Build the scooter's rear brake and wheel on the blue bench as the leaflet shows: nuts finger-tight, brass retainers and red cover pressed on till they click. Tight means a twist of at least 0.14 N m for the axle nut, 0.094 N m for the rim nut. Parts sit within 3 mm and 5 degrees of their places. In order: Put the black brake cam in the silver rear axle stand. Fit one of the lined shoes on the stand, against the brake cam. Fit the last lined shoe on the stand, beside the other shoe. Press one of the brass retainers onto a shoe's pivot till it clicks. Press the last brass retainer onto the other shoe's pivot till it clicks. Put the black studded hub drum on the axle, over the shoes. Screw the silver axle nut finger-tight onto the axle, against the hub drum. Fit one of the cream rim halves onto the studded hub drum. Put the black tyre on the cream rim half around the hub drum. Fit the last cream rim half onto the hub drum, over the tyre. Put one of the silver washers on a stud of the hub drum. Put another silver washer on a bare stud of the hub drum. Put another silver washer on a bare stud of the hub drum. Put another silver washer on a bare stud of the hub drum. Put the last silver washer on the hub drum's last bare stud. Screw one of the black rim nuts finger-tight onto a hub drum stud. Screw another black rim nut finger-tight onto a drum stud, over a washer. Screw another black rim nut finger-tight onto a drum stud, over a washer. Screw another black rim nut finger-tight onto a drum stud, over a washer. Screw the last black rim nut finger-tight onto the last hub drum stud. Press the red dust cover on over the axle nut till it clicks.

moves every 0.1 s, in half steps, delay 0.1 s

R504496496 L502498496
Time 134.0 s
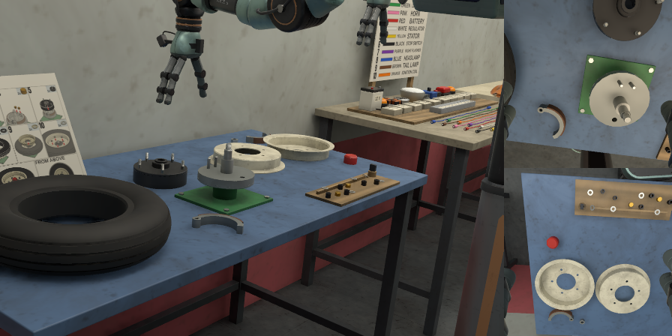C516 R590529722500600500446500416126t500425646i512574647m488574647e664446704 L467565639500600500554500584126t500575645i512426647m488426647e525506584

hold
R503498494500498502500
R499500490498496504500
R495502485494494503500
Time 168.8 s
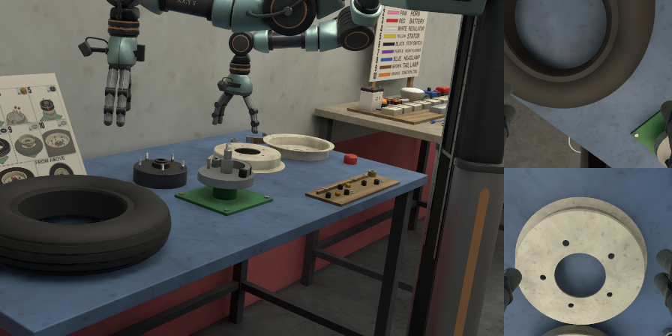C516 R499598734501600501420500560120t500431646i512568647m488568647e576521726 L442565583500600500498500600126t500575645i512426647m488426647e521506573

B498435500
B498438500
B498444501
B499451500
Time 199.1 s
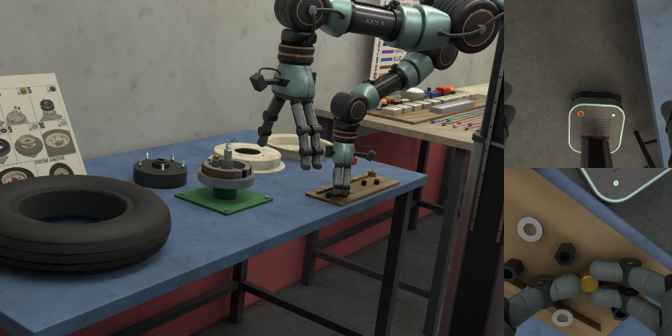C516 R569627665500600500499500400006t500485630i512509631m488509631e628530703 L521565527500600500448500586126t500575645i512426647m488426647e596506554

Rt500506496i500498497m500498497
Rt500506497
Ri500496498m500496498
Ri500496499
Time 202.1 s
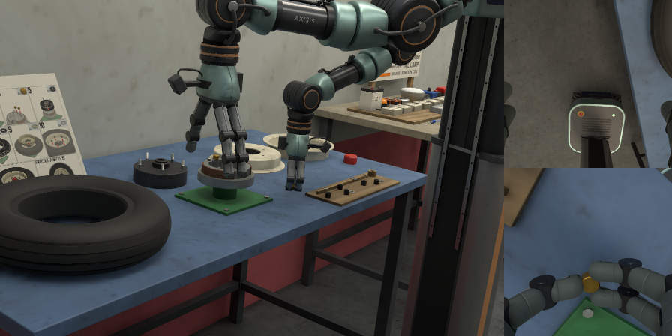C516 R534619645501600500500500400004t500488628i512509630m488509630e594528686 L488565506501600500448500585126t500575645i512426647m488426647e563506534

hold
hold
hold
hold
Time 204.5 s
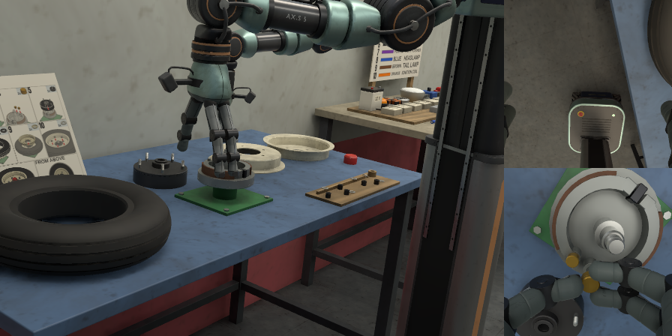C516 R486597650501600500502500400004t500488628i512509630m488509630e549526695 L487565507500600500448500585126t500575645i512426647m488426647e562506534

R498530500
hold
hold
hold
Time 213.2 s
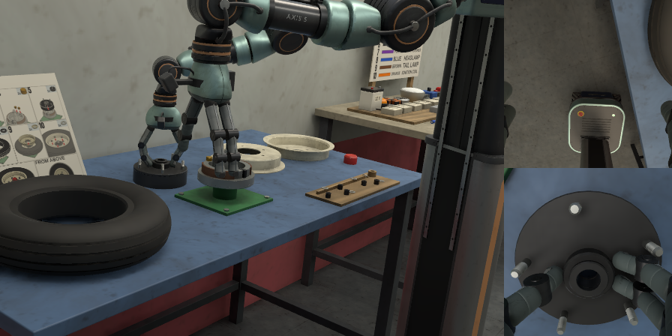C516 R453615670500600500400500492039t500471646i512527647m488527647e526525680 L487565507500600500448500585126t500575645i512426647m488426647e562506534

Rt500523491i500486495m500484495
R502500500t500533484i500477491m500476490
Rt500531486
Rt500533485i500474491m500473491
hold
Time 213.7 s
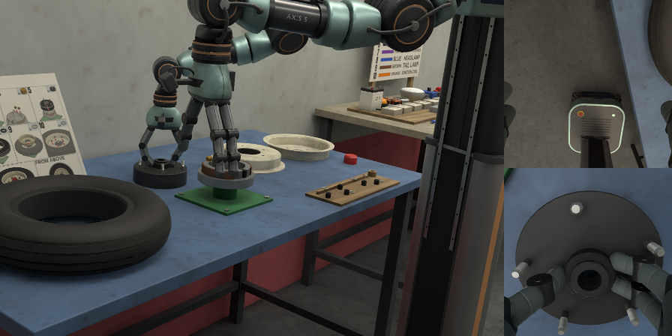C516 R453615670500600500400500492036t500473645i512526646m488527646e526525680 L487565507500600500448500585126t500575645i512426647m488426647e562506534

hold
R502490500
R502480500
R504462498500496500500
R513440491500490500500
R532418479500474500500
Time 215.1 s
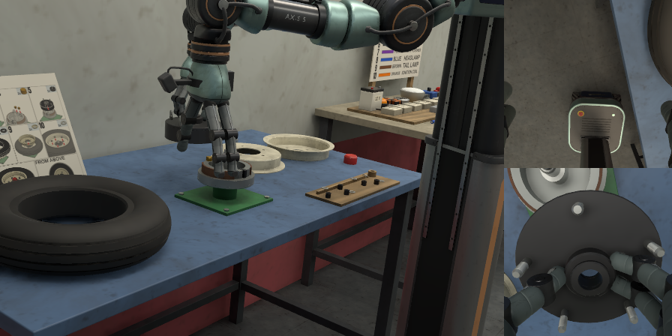C516 R477577656500600500427500432036t500473645i512527646m488527647e537508709 L487565507500600500448500585126t500575645i512426647m488426647e562506534

R592480442498452500500
R579492451498460500500
R556496465500470500500
R530496483500484500500
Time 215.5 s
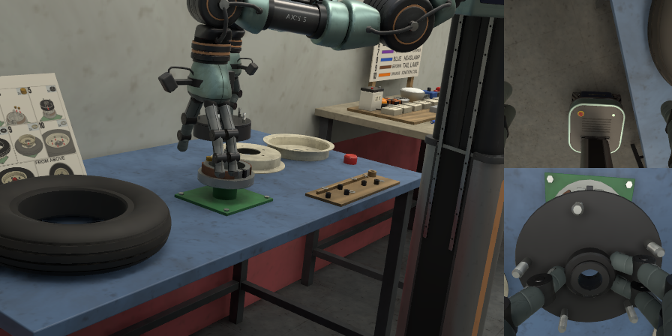C516 R494575646499600500452500413036t500473645i512527646m488527647e546516707 L487565506500600500448500585126t500575645i512426647m488426647e562506534

hold
hold
hold
R504490498500500500500m500472489
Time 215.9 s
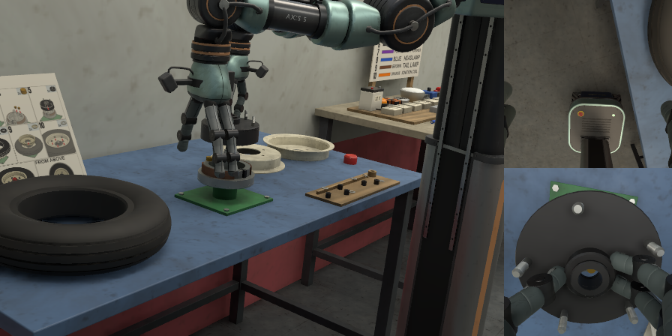C516 R496576644500600500456500410037t500473645i512527646m488527647e547517706 L487565507500600500448500585126t500575645i512426647m488426647e562506534

R506494499500498502500
R506500499500498504500
R506502501499498506500
R504502500
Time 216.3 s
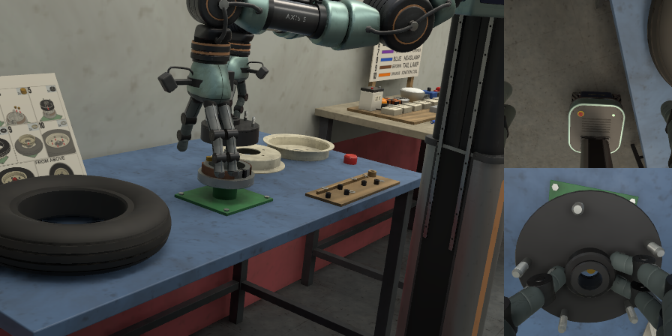C516 R496577644498600499456499410037t500473645i512527646m488527647e549517706 L487565507500600500448500585126t500575645i512426647m488426647e562506534

R504502498
R504502498
R504502498
R504500498
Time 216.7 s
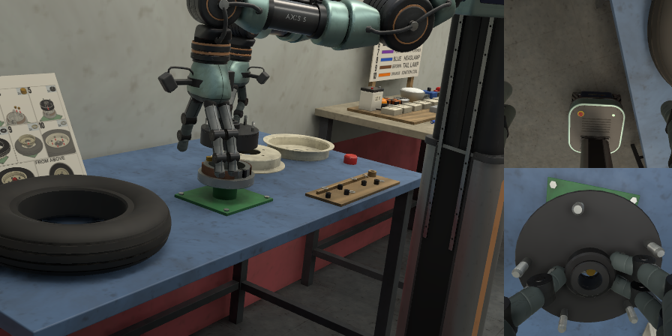C516 R496580645497600500457498410037t500473645i512527646m488527647e551519705 L487565507500600500448500585126t500575645i512426647m488426647e562506534

R504500498
R504502498
R504502498
R504500498
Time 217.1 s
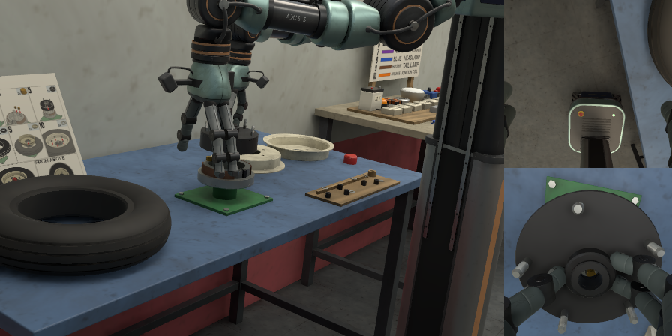C516 R496582644497600499457498410037t500473645i512527646m488527647e552521703 L487565507500600500448500585126t500575645i512426647m488426647e562506534

R504500498
R504502498
R504502498
R502500500
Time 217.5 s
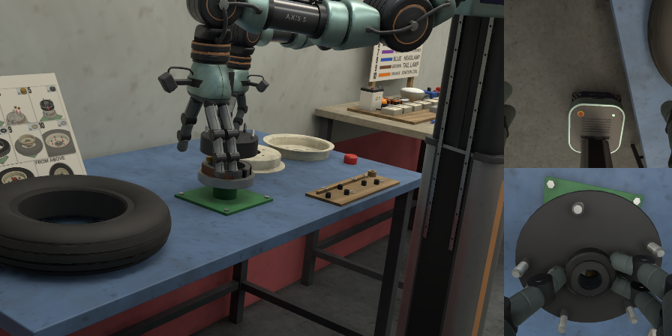C516 R496584644497600499457498410037t500473645i512527646m488527647e554522702 L487565507500600500448500585126t500575645i512426647m488426647e562506534

R504500500
R504500498
R504502498
R502500498
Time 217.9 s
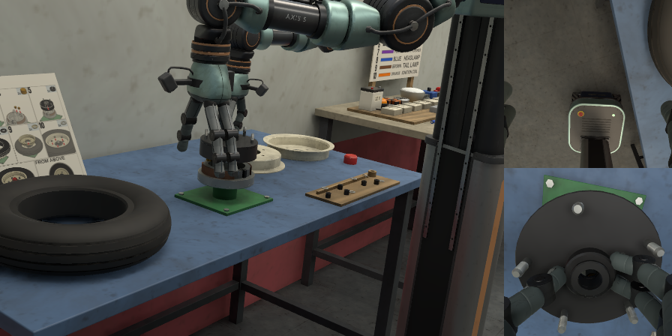C516 R496587644497600499457498410037t500473645i512527646m488527647e555524700 L487565507500600500448500585126t500575645i512426647m488426647e562506534

R504500498
R504502498
R504502498
R504502498
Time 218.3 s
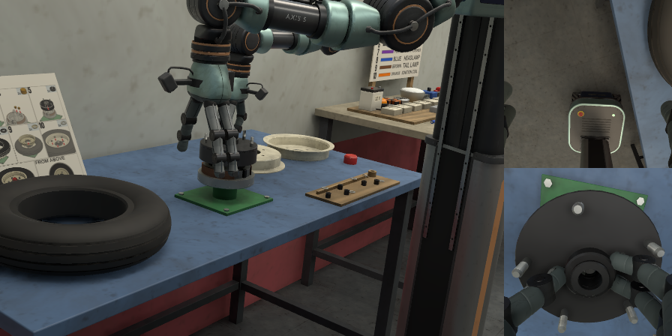C516 R496589644497600499457498410037t500473645i512527646m488527647e556525699 L487565507500600500448500585126t500575645i512426647m488426647e562506534

R504500498
R504500500
R504500498
R504502498
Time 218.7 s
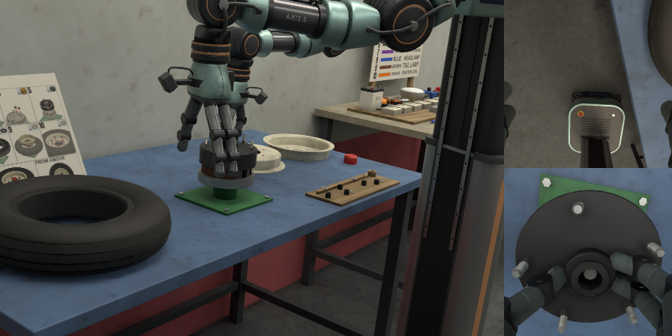C516 R496591645497600500457498410037t500473645i512527646m488527647e557526698 L487565507500600500448500585126t500575645i512426647m488426647e562506534

R504502498
R504502500
R504500500
R504500498
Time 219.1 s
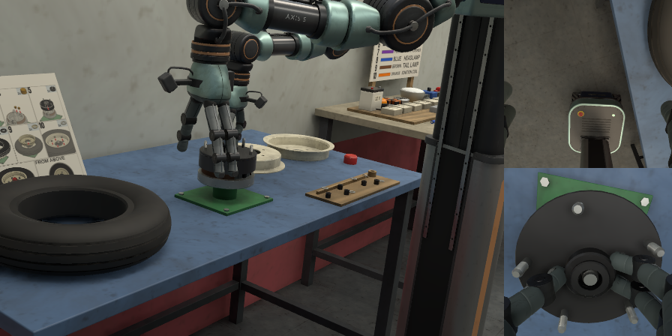C516 R496594644497600499457498410037t500473645i512527646m488527647e558527697 L487565507500600500448500585126t500575645i512426647m488426647e562506534

R504500498
R504502498t500532486m500472488
R504502500
R504502500
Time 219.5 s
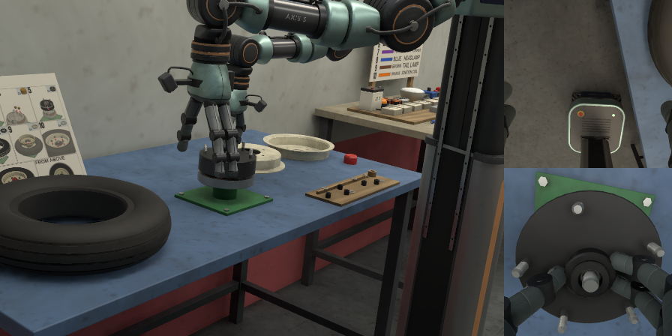C516 R496596644497600499457498410036t500473645i512527646m488527647e559528695 L487565507500600500448500585126t500575645i512426647m488426647e562506534

R504500498
R504498498
hold
hold
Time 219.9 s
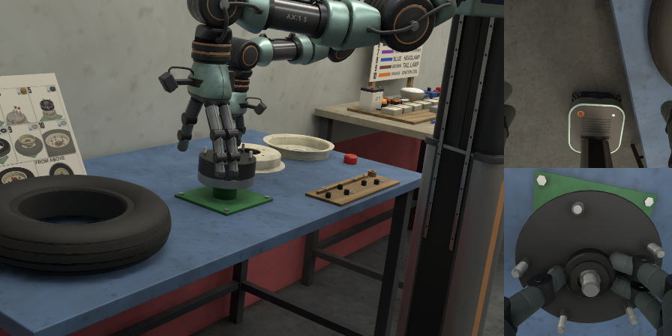C516 R496597644497600500457498410036t500473645i512527646m488526646e559528695 L487565507500600500448500585126t500575645i512426647m488426647e562506534

R502490500
hold
hold
hold
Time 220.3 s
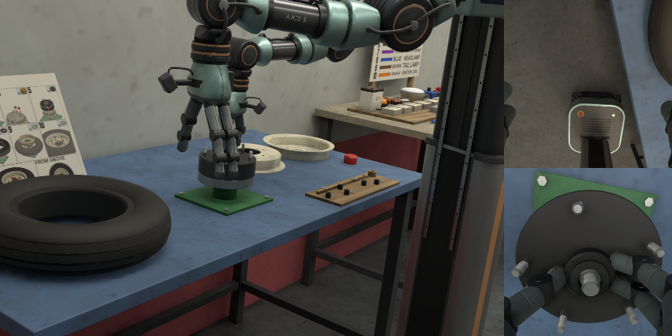C516 R496597644498600499457498410036t500473645i512527646m488526646e559528695 L487565507500600500448500585126t500575645i512426647m488426647e562506534

R504490500
hold
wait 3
R504502498t500518494i500485496m500484495
R504506498t500502500i500498500m500498500
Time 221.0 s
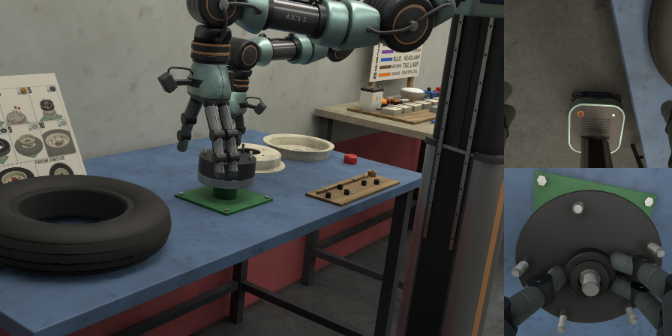C516 R496597644497600499457498410036t500473645i512527646m488526646e559528695 L487565507500600500448500585126t500575645i512426647m488426647e562506534

Rt500499500i500501500m500501500
R504506500500502500500t500498500i500503500m500503500
R504506500t500497500i500504500m500503500
R504502500t500493500i500507500m500507500
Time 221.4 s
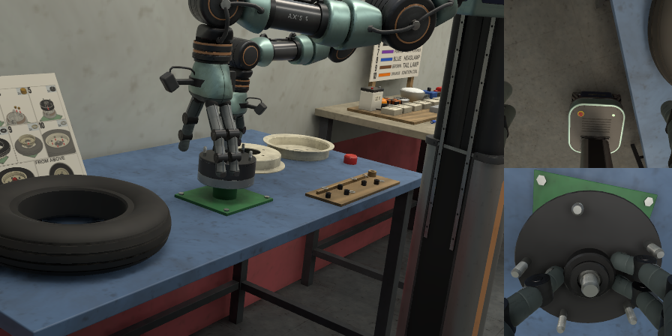C516 R496597644497600500457498410041t500471645i512528646m488529647e559529694 L487565507500600500448500585126t500575645i512426647m488426647e562506534

R504482500t500492501i500508501m500506500
R504458500t500492501i500508501
R504442500t500497500i500503500
R506444501
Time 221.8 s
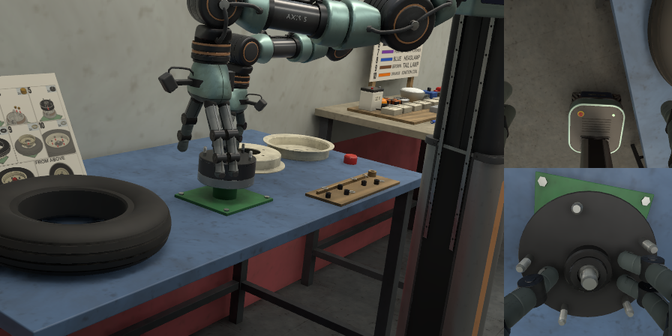C516 R496592644497600500456498410055t500463646i512536647m488535647e557526698 L487565506500600500448500585126t500575645i512426647m488426647e562506534

R504462500t500501500i500499500
Ri500499500
hold
hold
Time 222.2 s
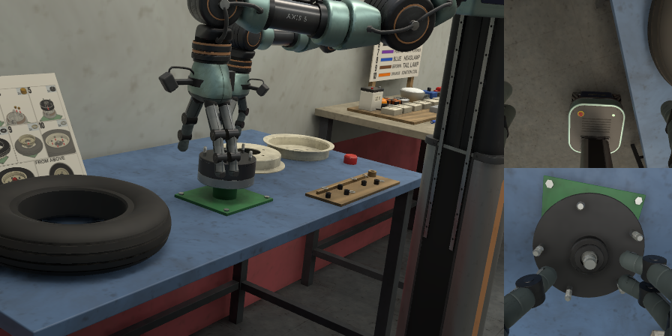C516 R496586644497600500456498410055t500463645i512535647m488535647e555523701 L487565507500600500448500585126t500575645i512426647m488426647e562506534

B500498497
B501491487
B502482472
B503473457
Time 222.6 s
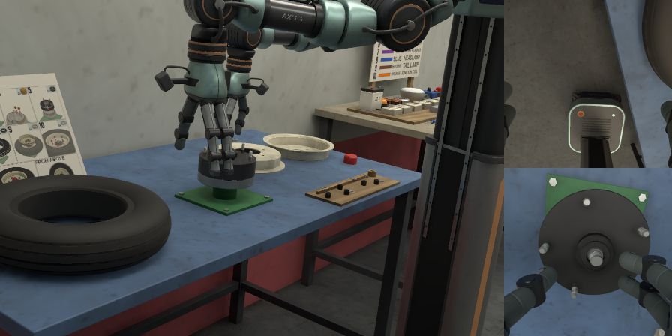C516 R496585650497600500453499412055t500463645i512535647m488535647e556523705 L482565512500600501451499587126t500575645i512426647m488426647e558506538

B504464444
B504457435
B504452428
B503451424
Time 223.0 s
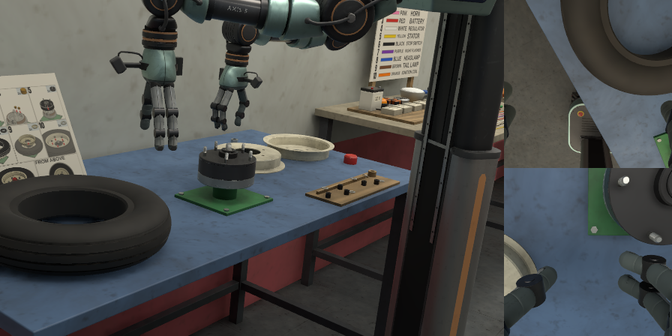C516 R495586685497600500438499422055t500463645i512535647m488535647e564523728 L457565552500600500467500594126t500575645i512426647m488426647e536506563

B503450422
B503453425
B503456431
B503462440
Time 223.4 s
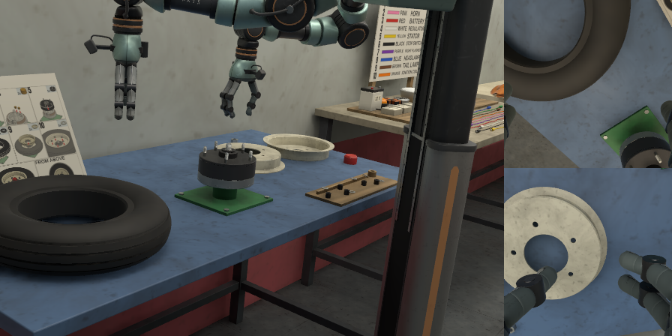C516 R503586725497600501423498437055t500463645i512535647m488535647e580523752 L438565603500600500488500599126t500575645i512426647m488426647e517506596

B503470453
B502478465
B501488480
hold
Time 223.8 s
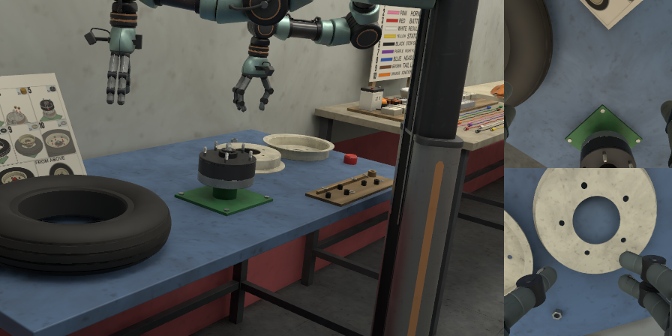C516 R511586744497600501416498445055t500463645i512535647m488535647e590523762 L432565630500600499499501600126t500575645i512426647m488426647e511506614

hold
hold
hold
hold
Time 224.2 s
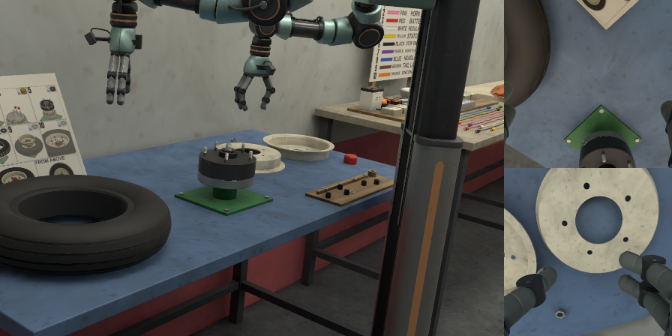C516 R511586742497600502416498445055t500463645i512535647m488535647e590523761 L432565628500600500499500600126t500575645i512426647m488426647e511506614

hold
hold
hold
hold
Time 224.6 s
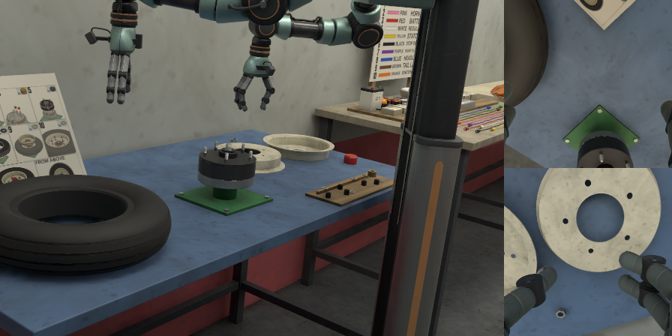C516 R511586743497600501416498445055t500463645i512535647m488535647e590523762 L432565630500600500499500600126t500575645i512426647m488426647e511506614

hold
R498510522500496500500t500504500i500496500m500496500
R491526547500492500500t500510500i500490500m500495500
R487542573500488498500t500507500i500495500m500495500
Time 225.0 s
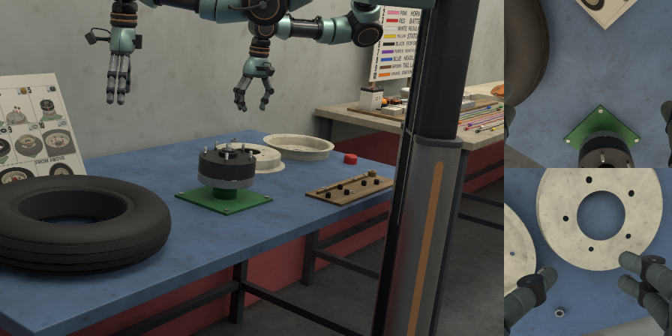C516 R510589747497600501418499443049t500467646i512532647m488533647e589521764 L432565629500600500499500600126t500575645i512426647m488426647e511506614

R484550587500486498500t500505500i500495500m500495500
R483556599500484500500t500504500i500496500m500495500
R481554597500484500500t500501500i500499500m500498500
R481556599500484500500t500507498i500494499m500495499
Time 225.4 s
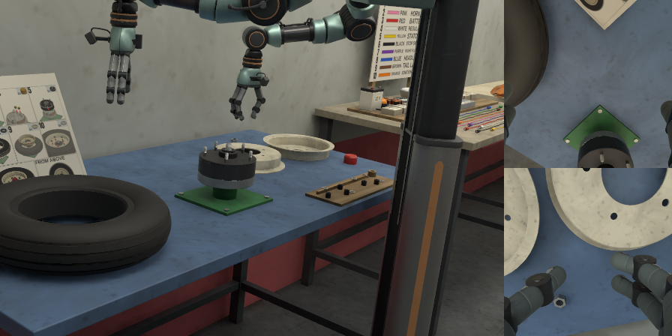C516 R506600767499600500425499434037t500473646i512527647m488528647e583519768 L432565629500600500499500600126t500575645i512426647m488426647e511506614

R481554597500484500500t500501500i500498500m500497500
R483554597500484500500t500506499i500495499m500495499
R483554595502484498500t500498501i500501500m500499500
R487546577502486498500i500501500
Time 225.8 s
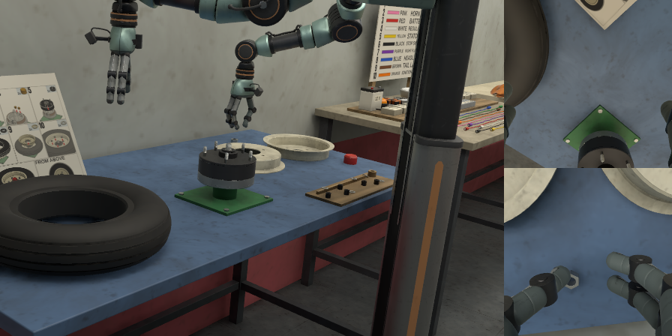C516 R501612787500600499432499426030t500477645i512523646m488524646e572521767 L432565629500600500499500600126t500575645i512426647m488426647e511506614

R488534559502488500500
R495516530
R501502510
hold
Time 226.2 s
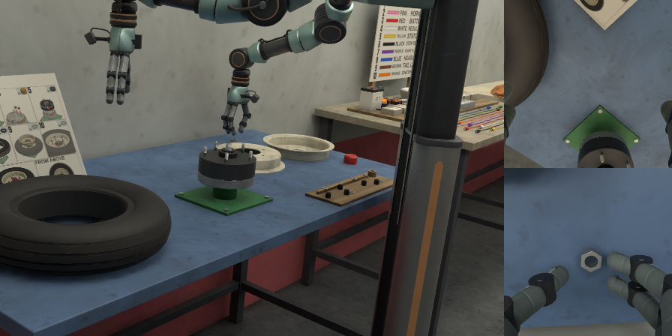C516 R500617796500600500436500423033t500474646i512525646m488524646e564522765 L432565629500600500499500600126t500575645i512426647m488426647e511506614

R502496498
hold
R500506496500506500500
R498512496500512500500
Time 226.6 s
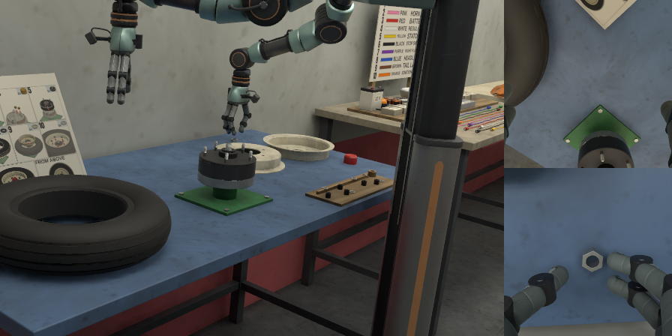C516 R500618796500600500435500424033t500474646i512525646m488524646e564522764 L432565629500600500499500600126t500575645i512426647m488426647e511506614

R499516494500516500500
R501516494500516500500
R502520496500510500500
R502522498
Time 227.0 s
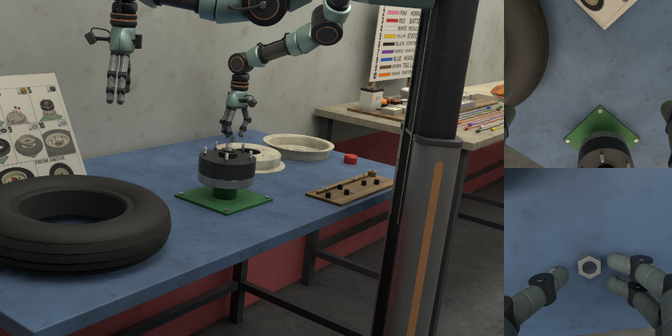C516 R499622795500600500428500430033t500474646i512525646m488524646e561524762 L432565629500600500499500600126t500575645i512426647m488426647e511506614

R502516498
R500506498
R502500498
Rt500504500i500496500m500497500
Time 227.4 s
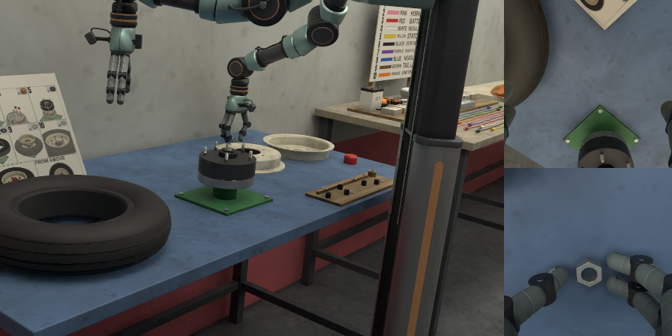C516 R499624795500600500428500431033t500474646i512525646m488524646e558524761 L432565629500600500499500600126t500575645i512426647m488426647e511506614

Rt500512500i500489500m500489500
R502498498500502500500t500512500i500489500
Rt500502499i500499500m500499500
Rt500505498i500496499m500497499
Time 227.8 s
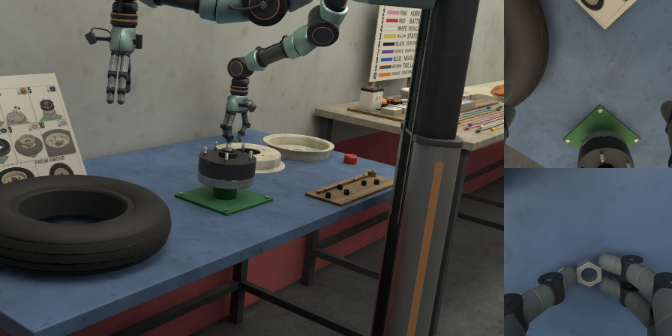C516 R499624795500600500428500431017t500482646i512517647m488517647e558524761 L432565629500600500499500600126t500575645i512426647m488426647e511506614

Rt500510496i500493497m500494497
Rt500513495i500490497m500490497
hold
Ri500491497m500490497
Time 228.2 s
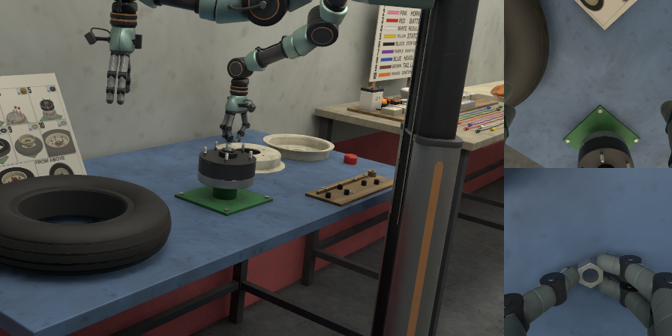C516 R499625795500600500428500431014t500485644i512516646m488516646e558524760 L432565629500600500499500600126t500575645i512426647m488426647e511506614

Rt500510496
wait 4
R502496498
hold
hold
R502488498
R502478498
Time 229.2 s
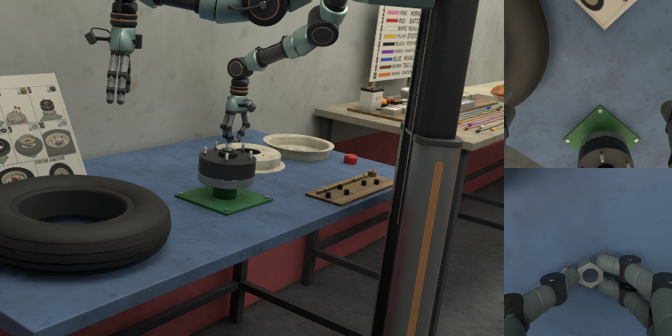C516 R499624795500600500428500431014t500485644i512515646m488516646e559524761 L432565629500600500499500600126t500575645i512426647m488426647e511506614

R502462500
R504450498
R502442498
R502444498
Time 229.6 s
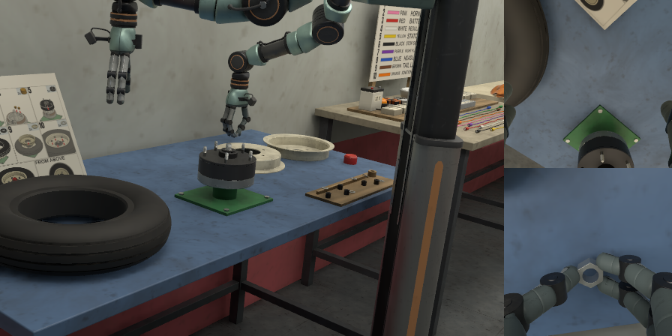C516 R499616795500600500428500431014t500485644i512515646m488516646e565522765 L432565629500600500499500600126t500575645i512426647m488426647e511506614

R502462498
hold
hold
hold
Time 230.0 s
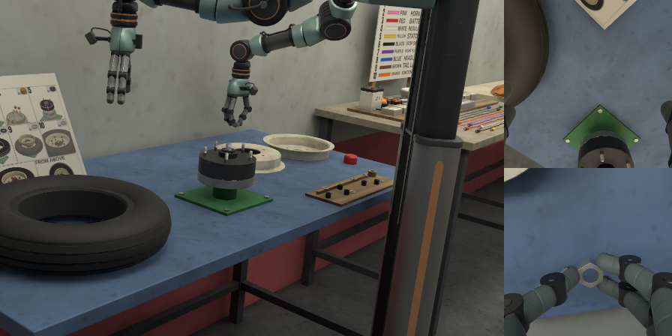C516 R499611795500600500427500431014t500485644i512515646m488516646e567520768 L432565629500600500499500600126t500575645i512426647m488426647e511506614

hold
hold
B499506500
B497517500
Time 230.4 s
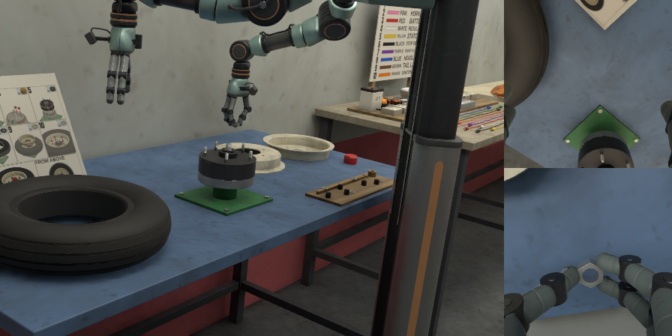C516 R499611795500600500428500431014t500485644i512515646m488516646e567520767 L432565629500600500499500600126t500575645i512426647m488426647e511506613

B495531501
B493542501
B491553501
B490560501
